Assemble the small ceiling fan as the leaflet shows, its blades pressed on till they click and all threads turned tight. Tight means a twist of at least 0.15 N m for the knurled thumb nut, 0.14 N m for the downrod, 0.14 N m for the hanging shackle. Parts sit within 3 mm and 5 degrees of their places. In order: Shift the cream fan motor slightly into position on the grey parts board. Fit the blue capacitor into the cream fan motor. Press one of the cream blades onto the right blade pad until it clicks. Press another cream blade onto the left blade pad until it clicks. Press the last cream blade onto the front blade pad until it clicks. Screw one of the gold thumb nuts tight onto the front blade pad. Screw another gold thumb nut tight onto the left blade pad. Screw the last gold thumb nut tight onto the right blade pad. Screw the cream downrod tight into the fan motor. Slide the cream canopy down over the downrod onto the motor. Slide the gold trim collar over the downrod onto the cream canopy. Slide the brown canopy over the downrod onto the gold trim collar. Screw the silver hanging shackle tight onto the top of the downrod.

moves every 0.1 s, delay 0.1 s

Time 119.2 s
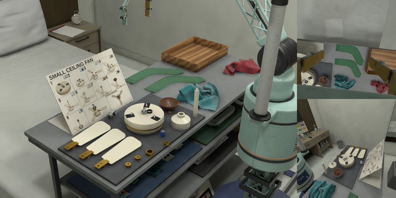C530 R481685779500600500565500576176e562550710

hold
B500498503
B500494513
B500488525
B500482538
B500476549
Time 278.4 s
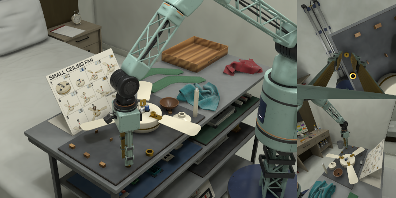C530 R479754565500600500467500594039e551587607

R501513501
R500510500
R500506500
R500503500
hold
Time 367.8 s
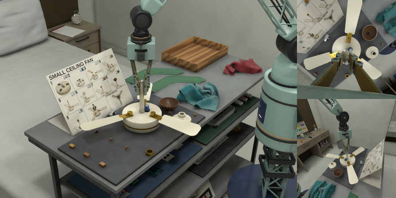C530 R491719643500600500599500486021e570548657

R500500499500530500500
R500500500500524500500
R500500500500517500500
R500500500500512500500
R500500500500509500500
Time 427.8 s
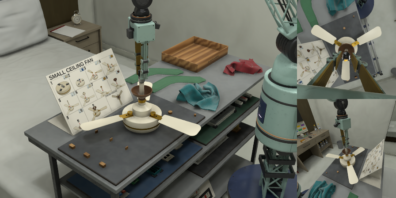C530 R492696643500600500537500407044e583539659

R500500500500481500500
R500500500500467500500
R499500500500462500500
R500500500500461500500
R500500500500461500500
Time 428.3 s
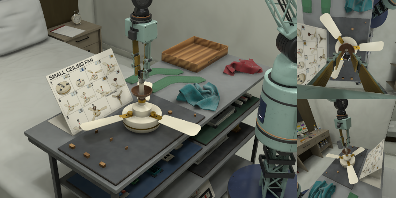C530 R491696643500600500581500442044e583539659

R500500500500461500500
R500500500500461500500
R500500500500461500500
R500499500500461500500
R500500500500461500500
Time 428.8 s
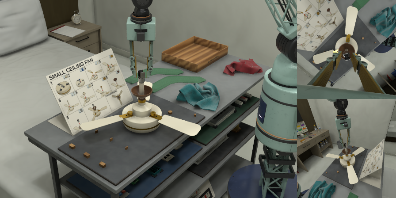C530 R491696643500600500599500514044e583539659

R500500500500461500500
R500500500500461500500
R500500500500461500500
R500500500500461500500
R500500500500461500500
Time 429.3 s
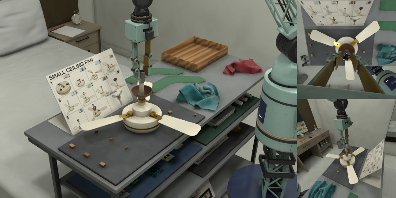C530 R491696642500600500563500578044e583539659

R500500500500461500500
R500500500500461500500
R500500500500461500500
R500500500500462500500
R500500500501461500500
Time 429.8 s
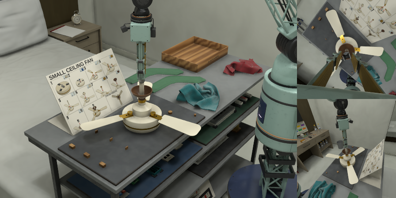C530 R491696642500600500493500600044e583539660

R500500500501461500500
R500500500500461500500
R500500501500461500500
R500500500500461500500
R500500500500461500500
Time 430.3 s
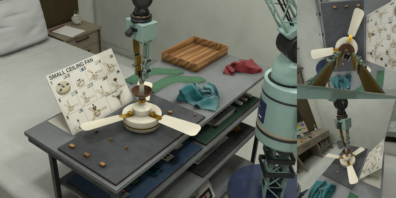C530 R491696643500600500426500567044e583539659

R500500500500461500500
R500500500500461500500
R500500500500461500500
R500500500500462500500
R500500500500462500500
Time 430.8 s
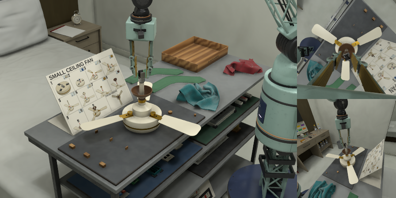C530 R491696643500600500400500498044e583539660

R500500500500463500500
R500500500500476500500
R500500500500491500500
hold
hold
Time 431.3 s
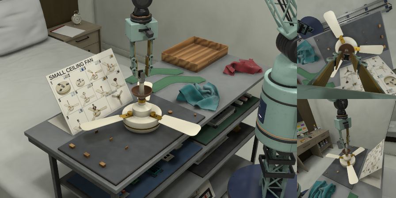C530 R491696643500600500407500462044e583539659

R500500500500501500472
hold
hold
hold
hold
hold
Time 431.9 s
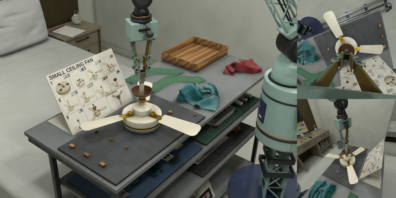C530 R491696643500600500407500463022e583539659

R500500500500502500500
R500500500500515500493
R500500500500530500504
R500500500500538500500
R500500500500539500500
